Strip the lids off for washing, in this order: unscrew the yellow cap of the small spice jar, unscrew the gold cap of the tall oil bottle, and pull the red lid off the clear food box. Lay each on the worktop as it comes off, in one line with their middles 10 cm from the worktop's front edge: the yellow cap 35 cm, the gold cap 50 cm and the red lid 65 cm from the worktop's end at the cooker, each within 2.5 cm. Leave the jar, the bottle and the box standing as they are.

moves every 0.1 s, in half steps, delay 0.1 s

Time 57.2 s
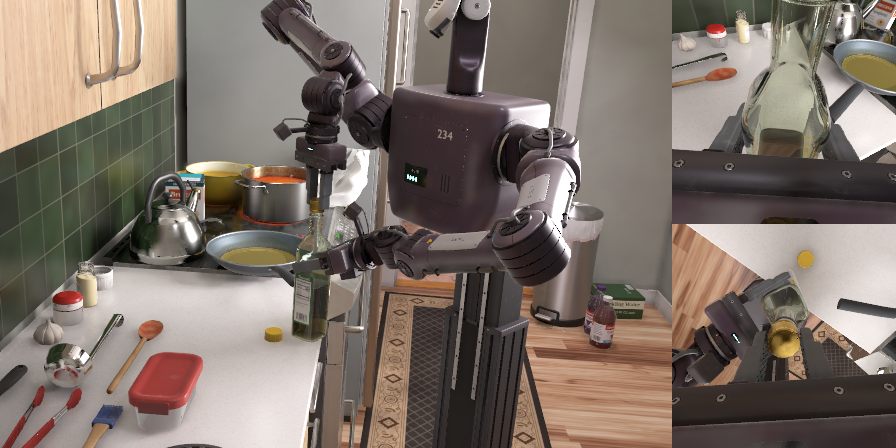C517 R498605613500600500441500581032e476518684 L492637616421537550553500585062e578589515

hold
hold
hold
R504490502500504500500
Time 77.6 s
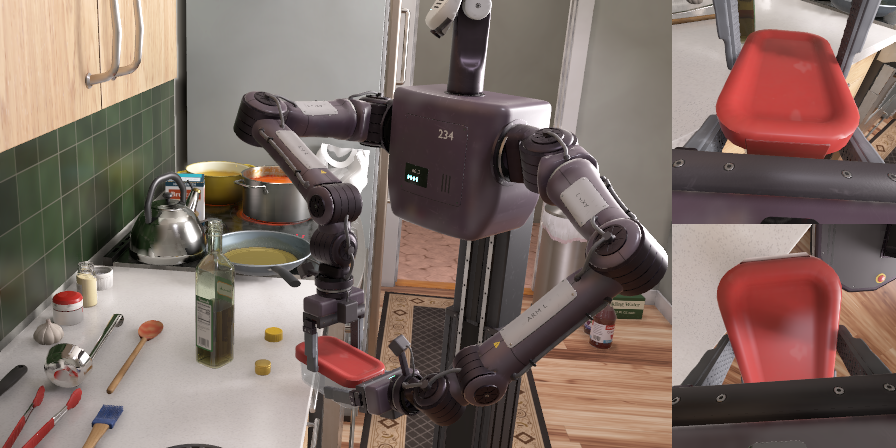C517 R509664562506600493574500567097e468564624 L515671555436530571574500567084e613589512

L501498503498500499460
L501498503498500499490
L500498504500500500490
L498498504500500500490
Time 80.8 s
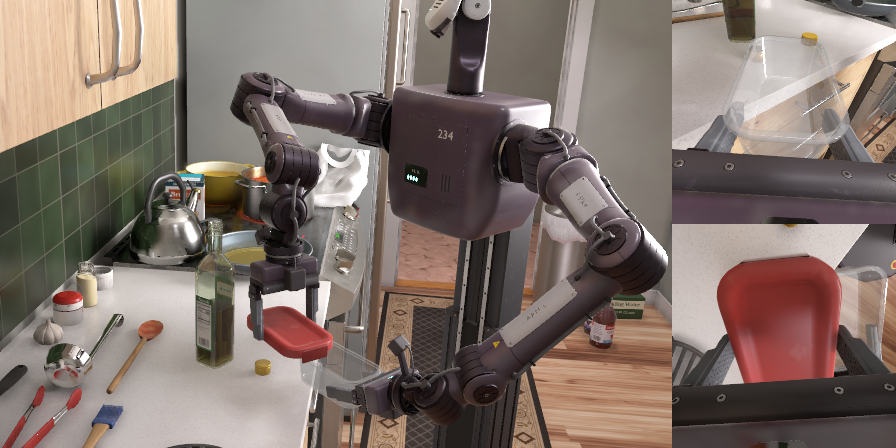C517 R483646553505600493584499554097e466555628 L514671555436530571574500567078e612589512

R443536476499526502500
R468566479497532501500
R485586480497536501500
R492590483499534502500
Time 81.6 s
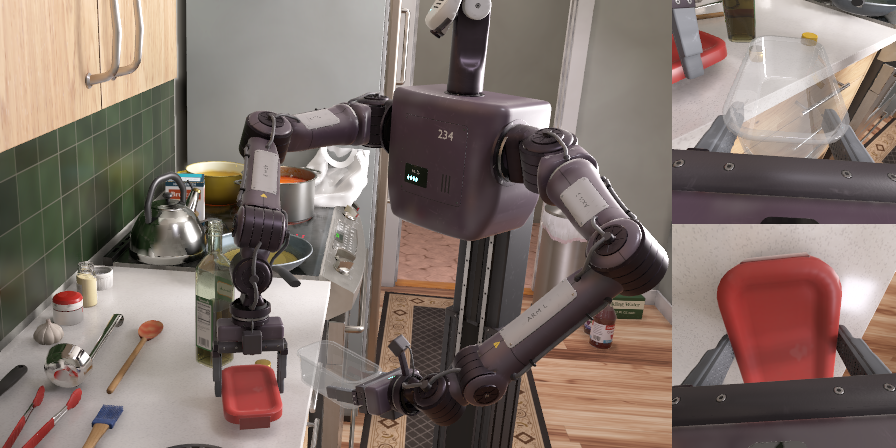C517 R471673545502600492598500518097e471573620 L515671555436530571574500567078e613589512

R500522504499500502500
R500512504
hold
hold
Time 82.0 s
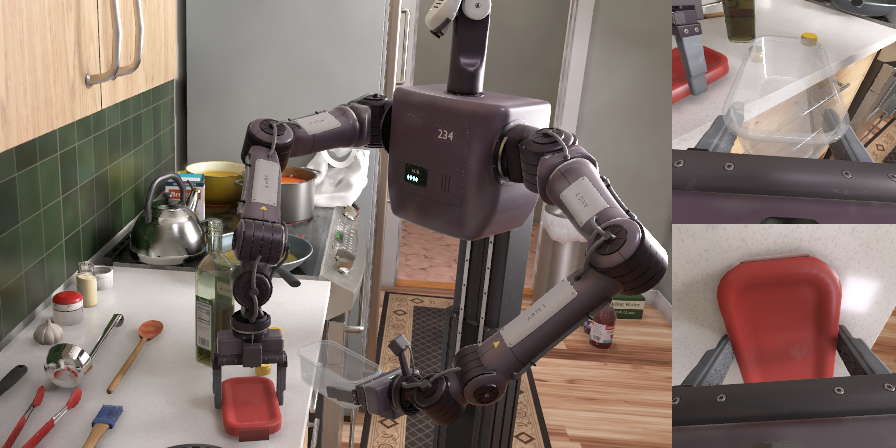C517 R471678544501600491598501519097e472576619 L515671555436530571574500567078e613589512

R503502503500500500513
hold
hold
hold
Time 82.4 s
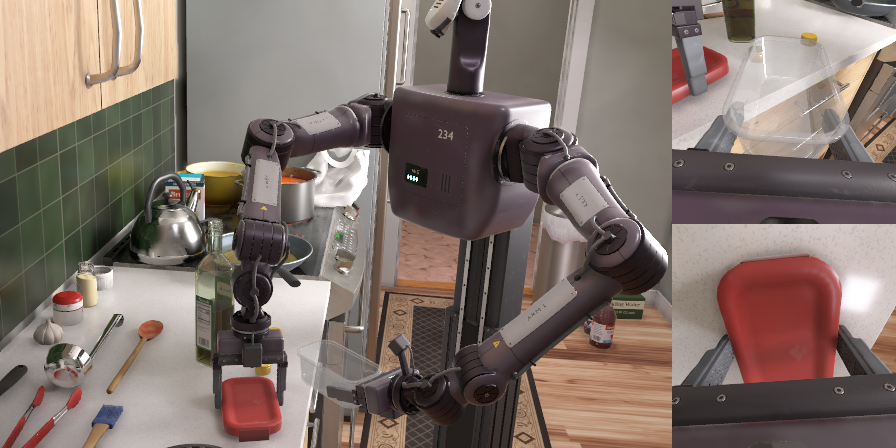C517 R471678544501600491598501518097e472576619 L515671555436530571574500567078e613589512

hold
hold
hold
hold
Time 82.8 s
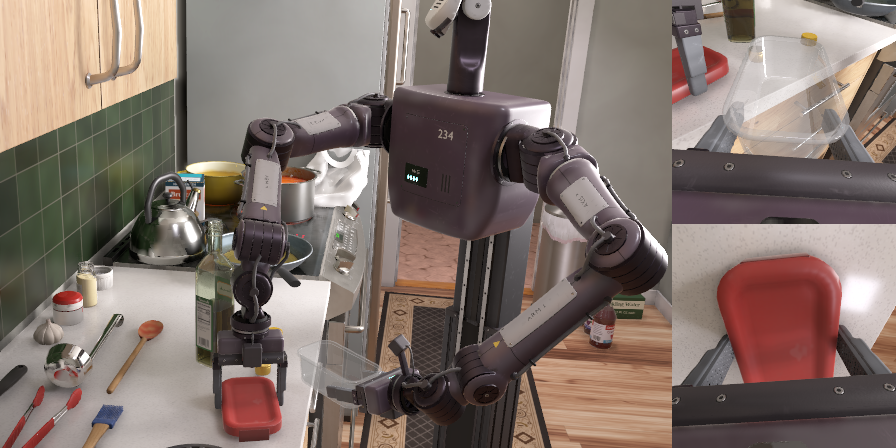C517 R471678544501600491598501518097e472576619 L515671555436530571574500567078e613589512

hold
R500498504
hold
hold
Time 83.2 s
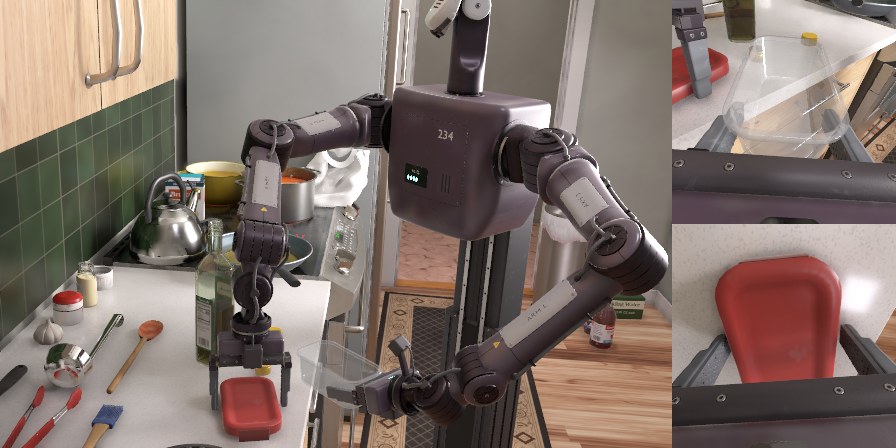C517 R472678545501600491598501519110e472577619 L515671555436530571574500567078e613589512

hold
hold
R501498503
R501490503
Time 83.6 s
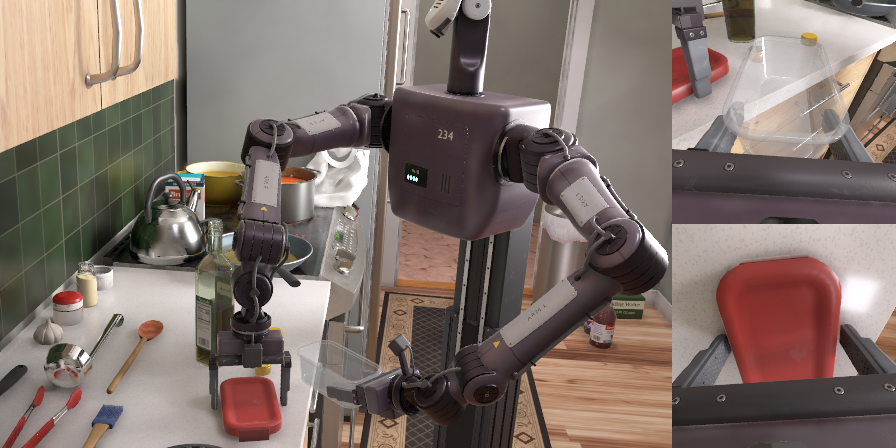C517 R471678545501600491598501519110e472577619 L515671555436530571574500567078e613589512

R500478504
R502458505
R506440505500498500500
R522428510503490499500
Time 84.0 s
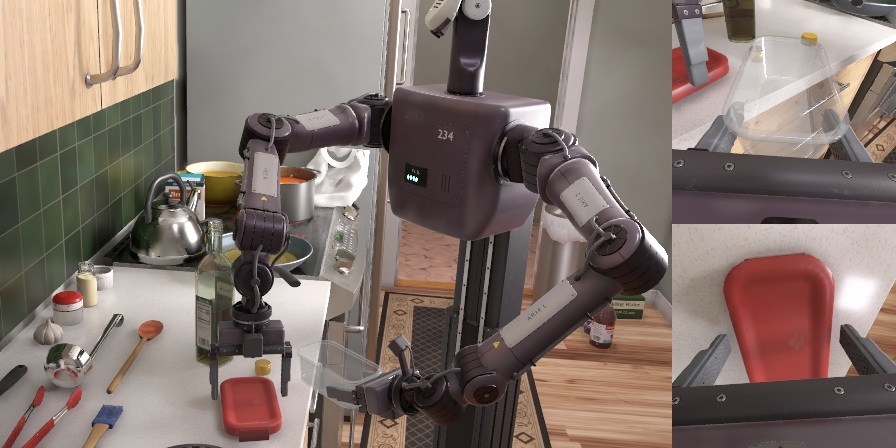C517 R472672545501600491598501519110e471574620 L515671555436530571574500567078e613589512

R539424516503482499500
R555420519502474501500
R566422524504466502500
R572434531504466502500
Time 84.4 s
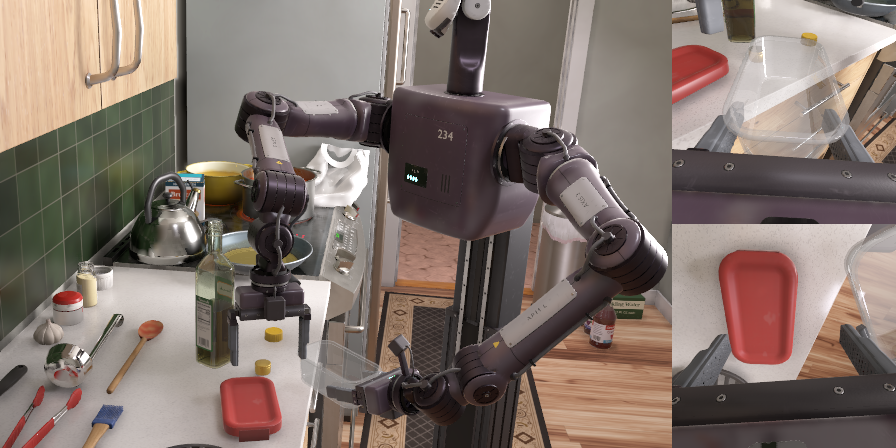C517 R481655547502600492594501534110e469564622 L515671555436530571574500567078e613589512

R574452534504466502500e508454502
R576484546504468500500e513460495
R578514556504470500500e509482495
R568532553504474502500e503506495
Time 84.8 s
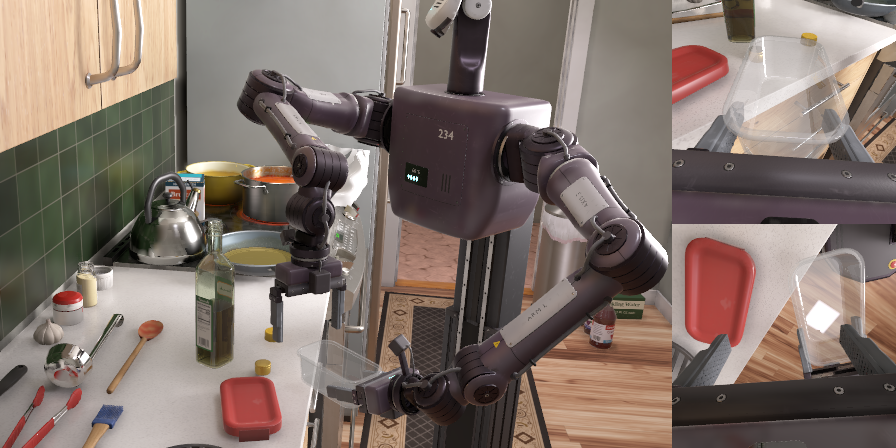C517 R498648556502600496582500557110e470553624 L515671555436530571574500567078e612589512

R553540542502480501500
R532546526500488500500
R515548511500494500500
R505548503
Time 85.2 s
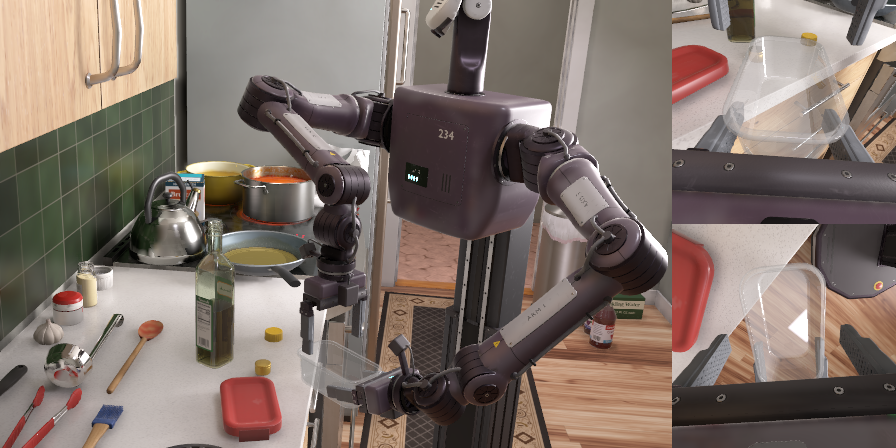C517 R508657563502600497574500567110e470556622 L515671555436530571574500567078e612589512

R502546501
R501532503
R500520504
R501508503
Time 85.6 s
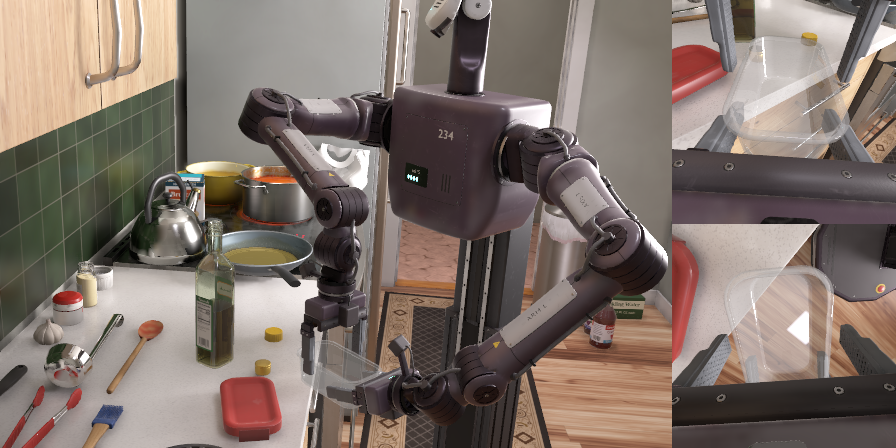C517 R508666563502600498574500568110e471562620 L515671555436530571574500567078e612589512

hold
hold
R501498503500500500460
R501498503500500500460
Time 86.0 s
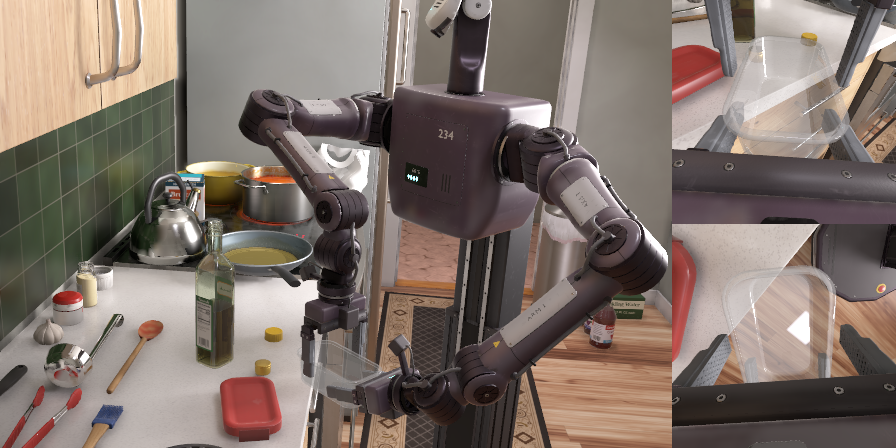C517 R508667563502600498574500568110e471563620 L515671555436530571574500567078e612589512

R501498503500500500460
R500498504500500500460
R498498504500500500460
R500498504500500500490
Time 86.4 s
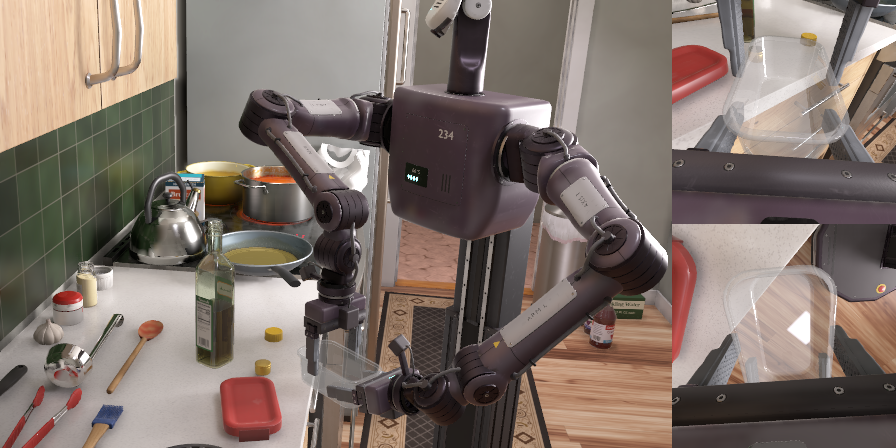C517 R508666563502600498574500568090e472562620 L515671556436530571574500567078e612589512

R501498503500500500490
R501500503500500500490
hold
hold
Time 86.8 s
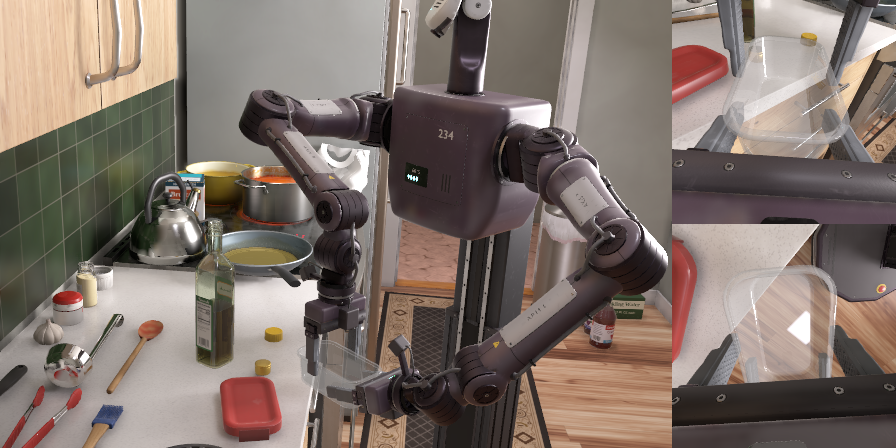C517 R508667563502600498574500568090e472563620 L515671555436530571574500567078e612589512

R500498504
hold
hold
L501498503499500502532
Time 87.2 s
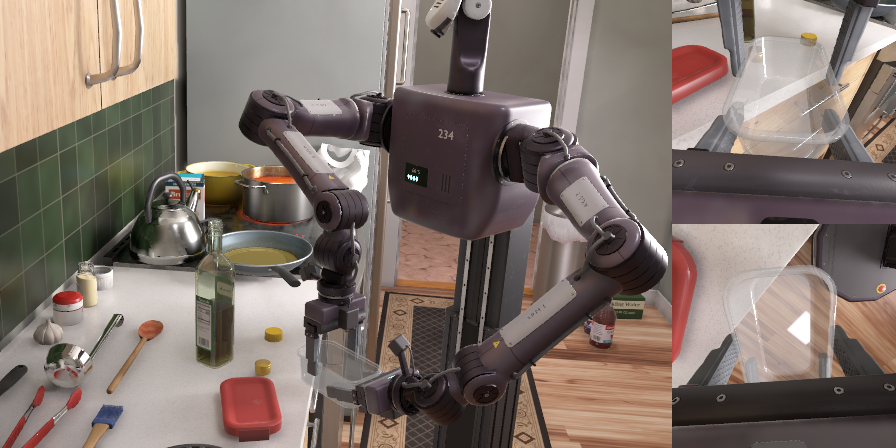C517 R508666563502600498574500567089e471562620 L515671555436530571574500567078e612589512

hold
hold
hold
hold
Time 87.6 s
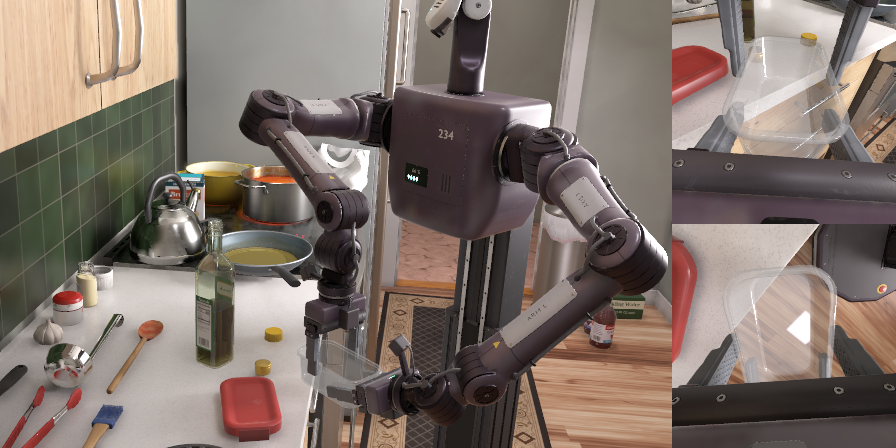C517 R508666563501600498574500568089e472562620 L515671555436530571574500567084e612589512

hold
hold
hold
hold
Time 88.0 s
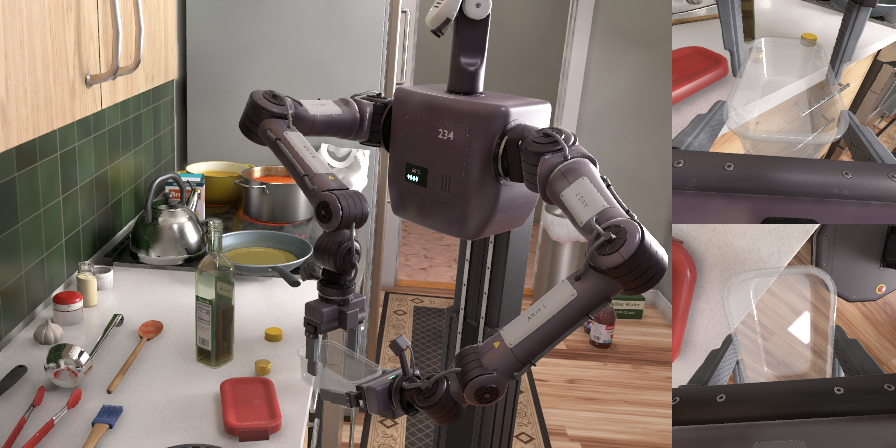C517 R508667563502600498574500568089e472563620 L515671555436530571574500567110e612589512

hold
hold
hold
hold
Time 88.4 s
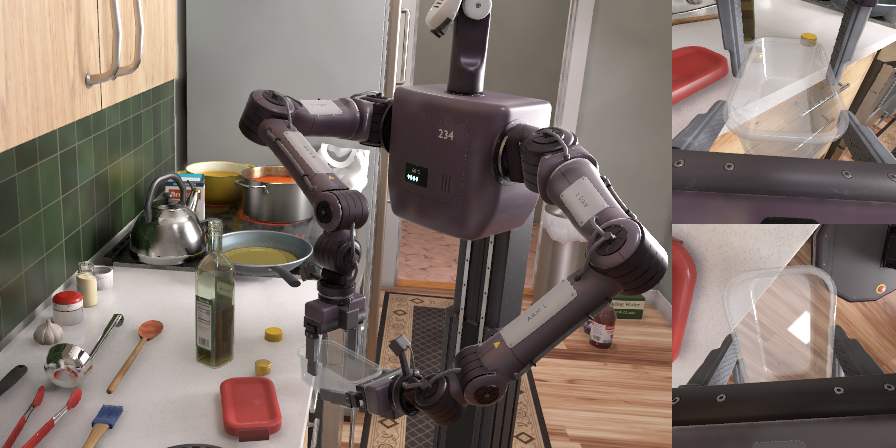C517 R508667563502600498574500567089e472563620 L515671555436530571574500567110e613589512

L506496496
L512492488
L524488476e514482498
L534482465
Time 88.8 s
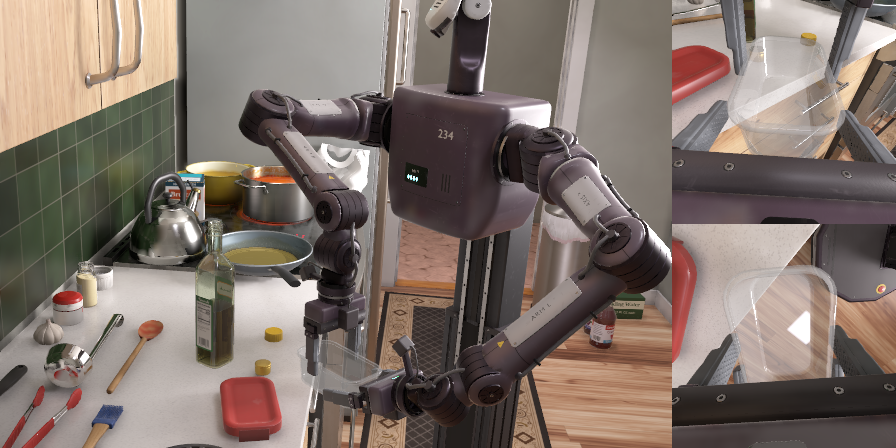C517 R508667563502600498574500567089e472563620 L517670553436530571574500567110e614588512

R497496503498502499500 L537480462
R487492500498504499500 L536482464
R465480495500510500500 L527486475
R441468488500516500500 L516492485
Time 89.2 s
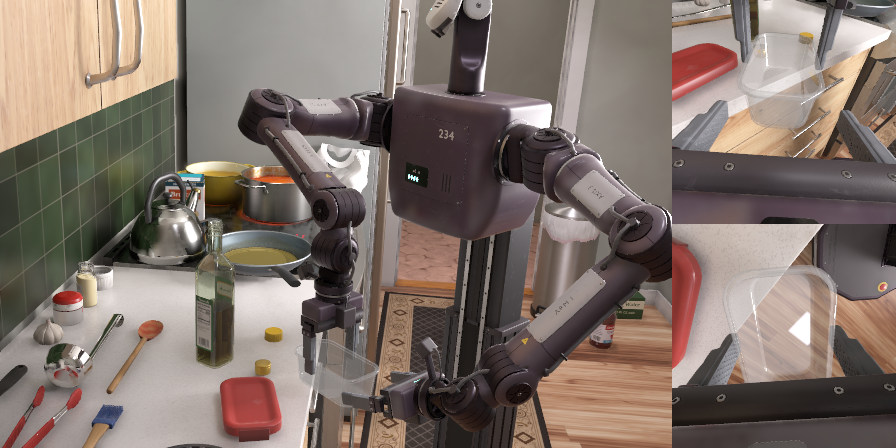C517 R506665562502600497575500566089e471562621 L525666544436530570574501567110e620583513

R423460485500520500500
R411454483500524500500 L502496501
R409454482500524500500
R411454483500524500500 L501498503
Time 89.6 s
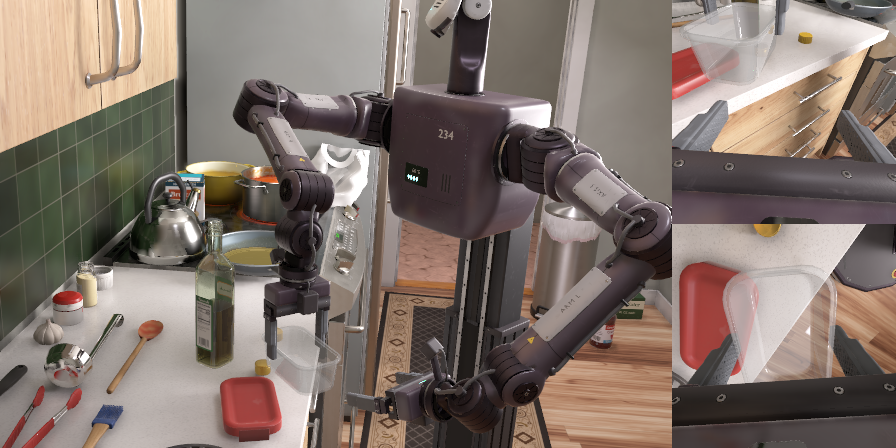C517 R488657558502600497585500552089e468558625 L526666543436530571574500567110e622582513

R412454481499526502500
R410460480499526502500
R411480483500528500500
R413502484500530500500
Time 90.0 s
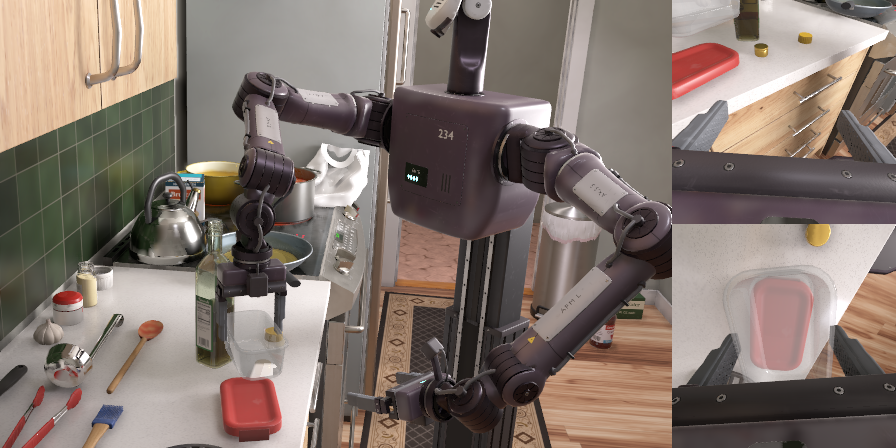C517 R468648553501600497594500535089e468555626 L526666543436530571574500567110e622582513

R413526484499532502500
R412542486499534502500
R415552487497534501500
R422552488497532501500e552566440
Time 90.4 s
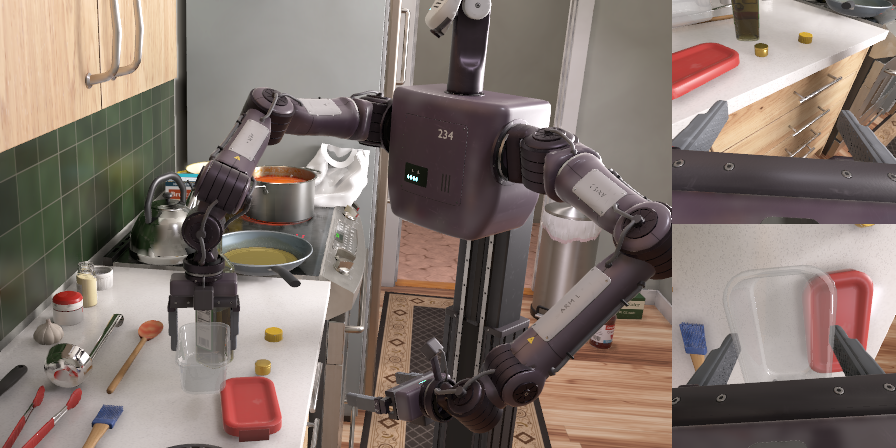C517 R449655549501600497600499510089e471562620 L526666543436530571574500567110e622582513

R440548492499526502500e564570437
R462538491499516502500e564572452
R486534496499508502500e540554476
R499528502e516530494
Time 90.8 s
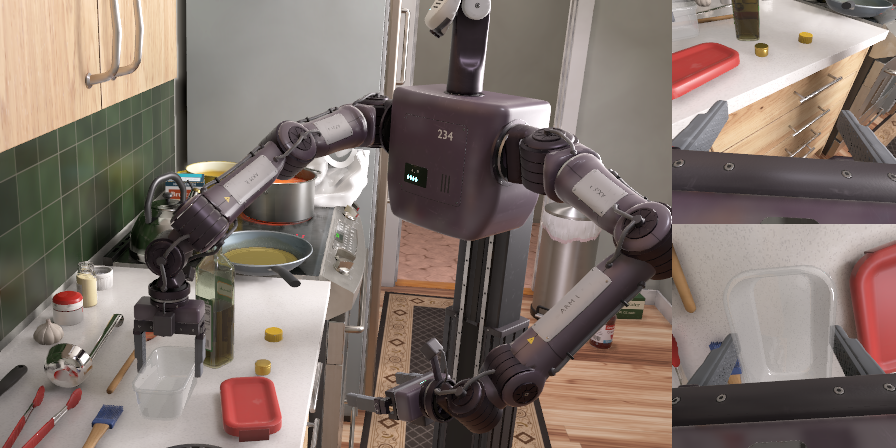C517 R436666546500600497600500493089e482576609 L526666543436530571574500567110e622582513

R502522510
R504514511
R503506508497500501500
hold
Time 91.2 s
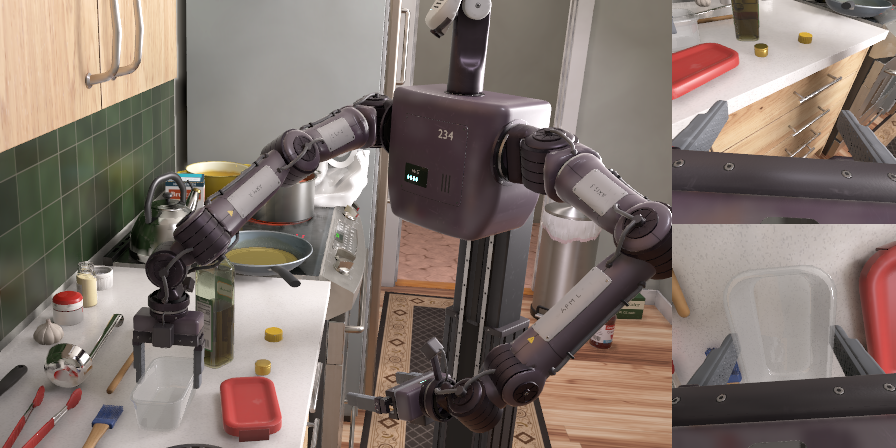C517 R436670546499600497600500492090e484580609 L526666543436530571574500567110e622582513

hold
hold
hold
R504502506499500497521
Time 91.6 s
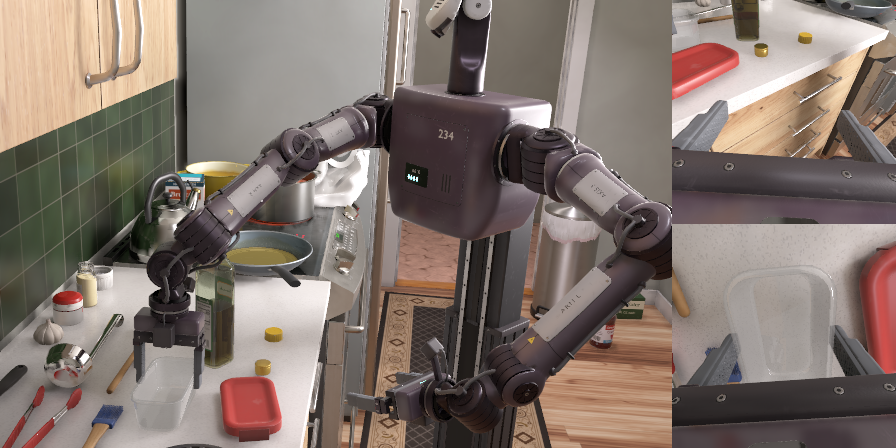C517 R436670546499600497600501492089e484579609 L526666543436530571574500567110e622582513

hold
hold
hold
hold
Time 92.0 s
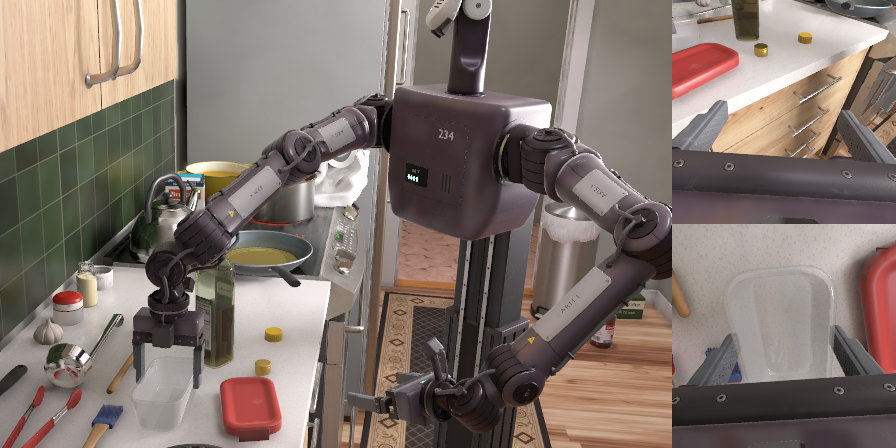C517 R436670546500600497600500492095e484580609 L526666543436530571574500567110e622582513

hold
hold
hold
hold
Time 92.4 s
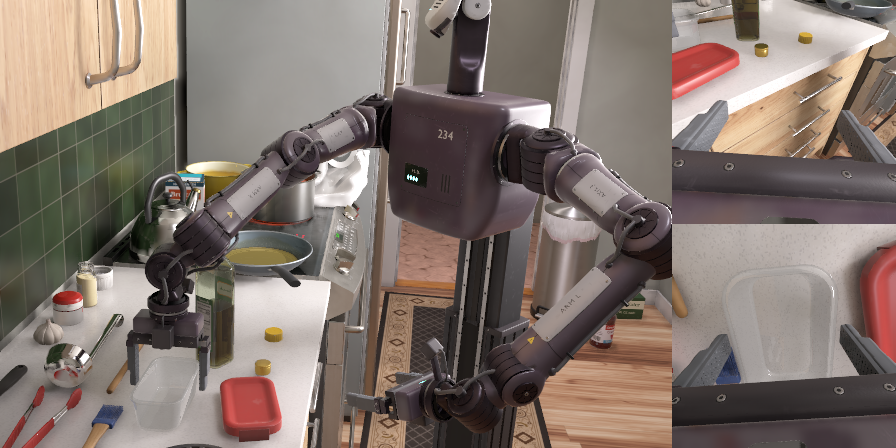C517 R436670546500600497600500492110e484580609 L526666543436530571574500567110e622582513

hold
R503496508
R503490508
R503480508
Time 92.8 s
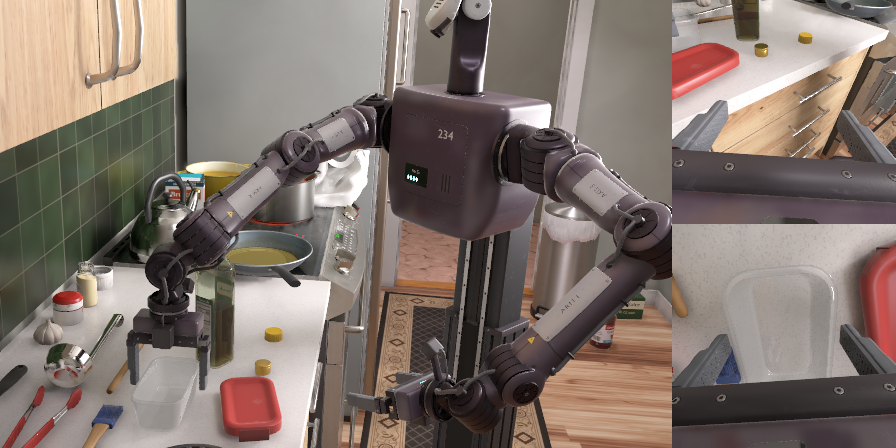C517 R436670546500600497600500492110e484580609 L526666543436530571574500567110e622582513

R503462508
R504446511
R504436511
R504434511
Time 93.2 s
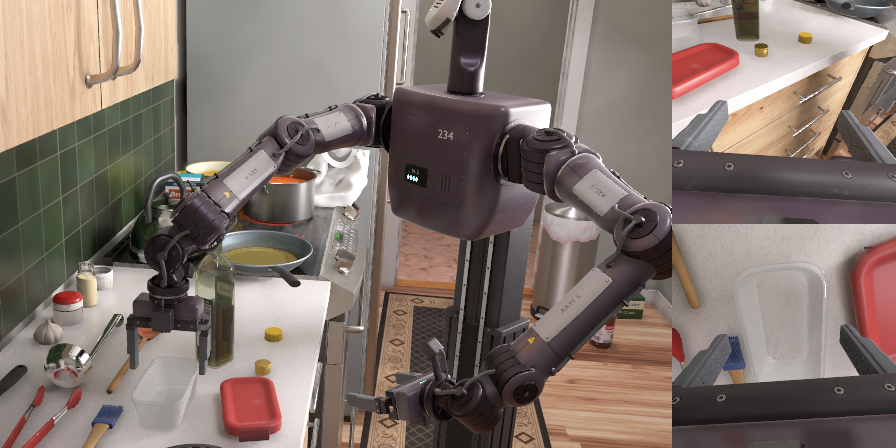C517 R436661546500600496600500492110e481574610 L526666543436530571574500567110e622582513

R504438511500500500500
R504444511
R505458509
R505476509
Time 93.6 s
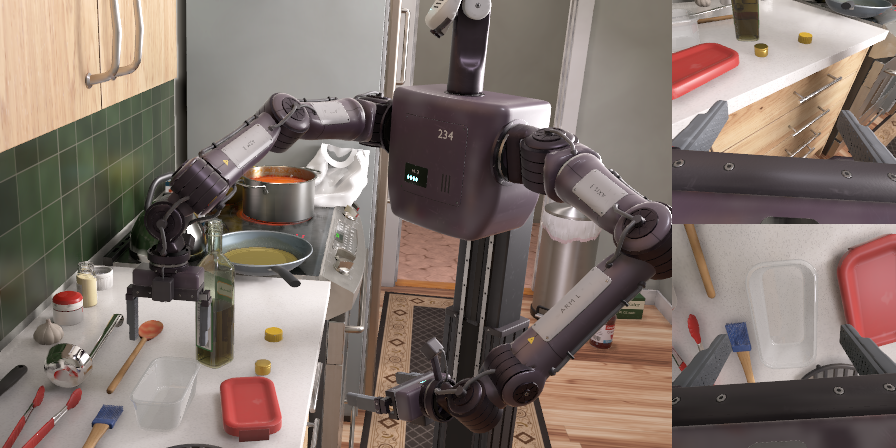C517 R436648546499600496600500492110e478563613 L526666543436530571574500567110e622582513

R503488508
hold
hold
R503500508
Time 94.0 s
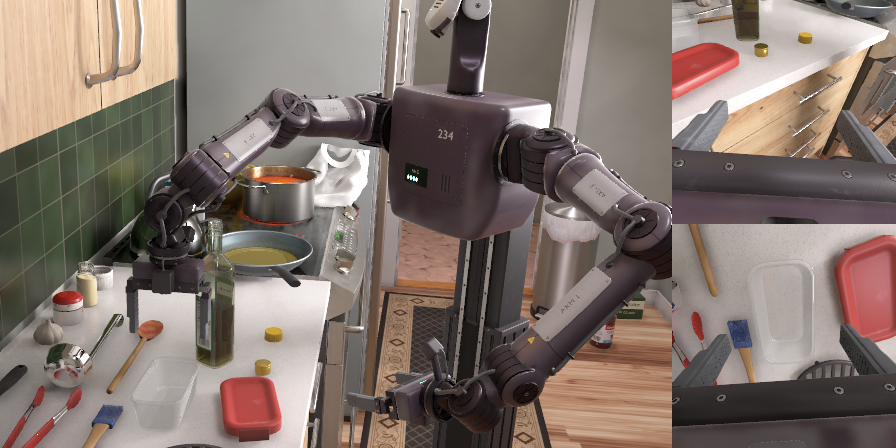C517 R436646546500600496600500492110e478561613 L526666543436530571574500567110e622582513

hold
hold
hold
hold
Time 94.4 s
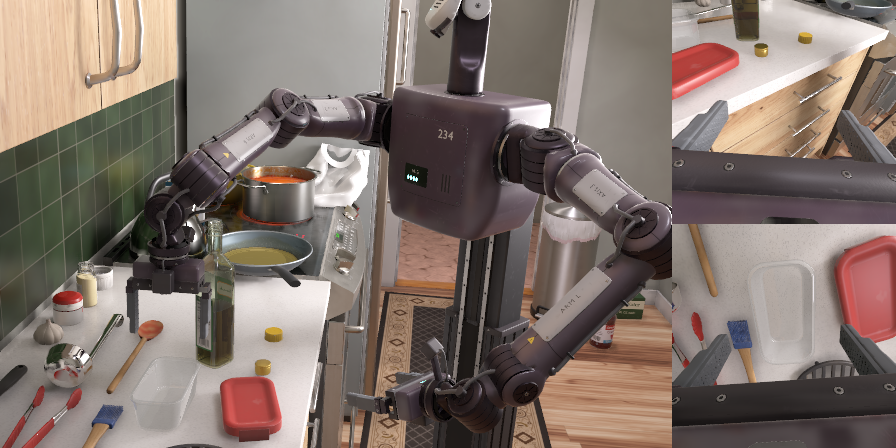C517 R436646547500600497600500492110e478561613 L526666543436530571574500567110e622582513

hold
hold
hold
hold
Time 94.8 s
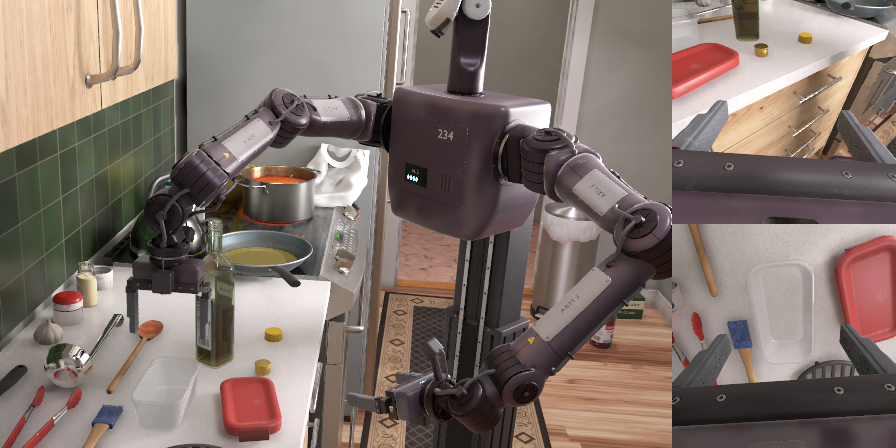C517 R436646547500600497600500492110e478561613 L526666543436530571574500567110e622582513

hold
hold
hold
hold
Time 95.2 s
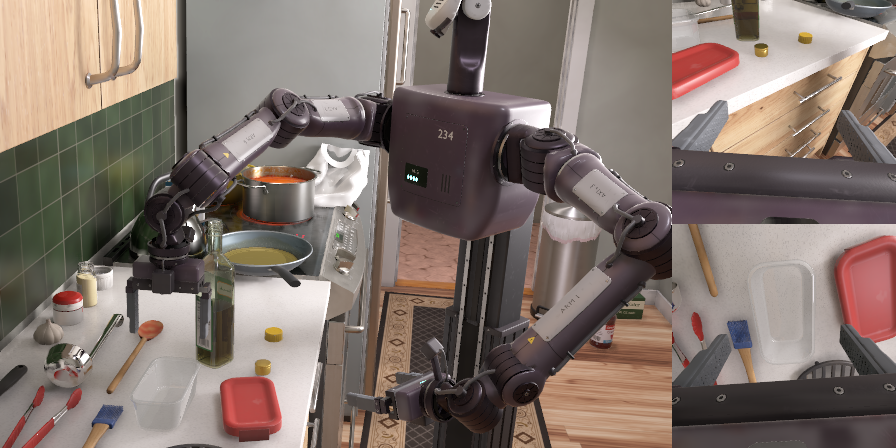C517 R436646547500600497600500492110e478561613 L526666543436530571574500567110e622582513

done
